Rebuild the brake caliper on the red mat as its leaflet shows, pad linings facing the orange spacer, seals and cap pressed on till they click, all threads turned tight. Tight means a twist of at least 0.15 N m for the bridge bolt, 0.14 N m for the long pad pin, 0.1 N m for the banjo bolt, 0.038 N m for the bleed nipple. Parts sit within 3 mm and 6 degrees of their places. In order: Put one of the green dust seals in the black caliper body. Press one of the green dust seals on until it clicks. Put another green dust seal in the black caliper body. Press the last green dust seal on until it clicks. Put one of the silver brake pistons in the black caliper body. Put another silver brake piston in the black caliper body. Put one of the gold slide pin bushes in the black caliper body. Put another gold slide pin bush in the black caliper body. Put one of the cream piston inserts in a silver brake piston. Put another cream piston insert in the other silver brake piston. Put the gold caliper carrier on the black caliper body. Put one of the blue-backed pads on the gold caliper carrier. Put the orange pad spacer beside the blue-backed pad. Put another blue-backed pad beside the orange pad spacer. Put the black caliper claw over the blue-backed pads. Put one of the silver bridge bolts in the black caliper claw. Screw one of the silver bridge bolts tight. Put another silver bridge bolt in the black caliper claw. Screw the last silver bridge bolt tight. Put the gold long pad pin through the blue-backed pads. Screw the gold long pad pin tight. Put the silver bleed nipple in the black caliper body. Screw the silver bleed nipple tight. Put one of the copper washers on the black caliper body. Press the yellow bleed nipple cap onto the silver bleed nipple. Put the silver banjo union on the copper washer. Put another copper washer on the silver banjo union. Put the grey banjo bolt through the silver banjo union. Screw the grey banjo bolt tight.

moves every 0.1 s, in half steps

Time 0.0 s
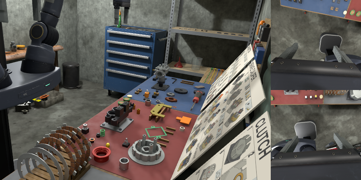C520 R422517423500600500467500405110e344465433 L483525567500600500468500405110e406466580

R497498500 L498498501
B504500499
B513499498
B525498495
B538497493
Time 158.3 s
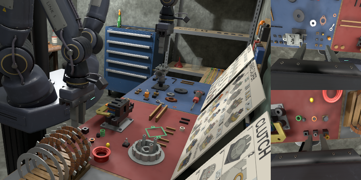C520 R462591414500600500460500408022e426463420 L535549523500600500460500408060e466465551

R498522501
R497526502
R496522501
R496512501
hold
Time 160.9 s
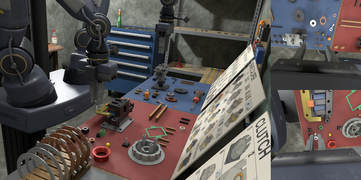C520 R476574423500600500595500470012e418462415 L535549523500600500460500408060e466466551

R527492518502394499500
R528492519500392500500
R526494521500394500500e526504502
R526494521499394498500
R526496521499394498500
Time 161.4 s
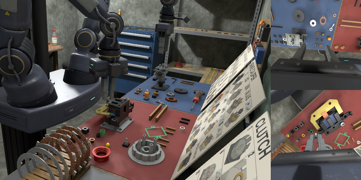C520 R484573428500600500577500564012e425464414 L535549523500600500460500408060e466466551

R527496518500392500500
R529498517500392500500
R527500518502394499500
R524502517502408499500
R519500513500424500500e523508498
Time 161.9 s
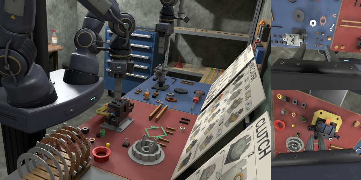C520 R491573433500600500495500600012e432466411 L535549523500600500460500408060e466466551

R510500508500456500500
R502498503499484498500
hold
R497498500500500500500
hold
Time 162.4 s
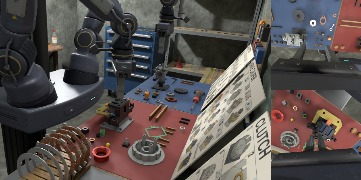C520 R492573434500600500481500598012e434467412 L535549523500600500460500408060e466466551

hold
R497500500
R497504500
R497508500
R497510500
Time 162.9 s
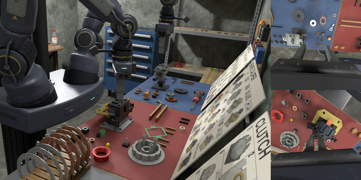C520 R492574434500600500481500598012e434467412 L535549523500600500460500408060e466466551

R497512500
R498512501
R498510501
R497508500e509504491
R497510500e509506489
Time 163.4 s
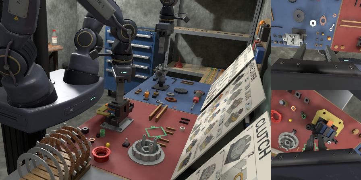C520 R492577434500600500481500598012e437468411 L535549523500600500460500408060e466465551

R497512500e510506493
R497510500e507506495
hold
hold
R497498500500548500500
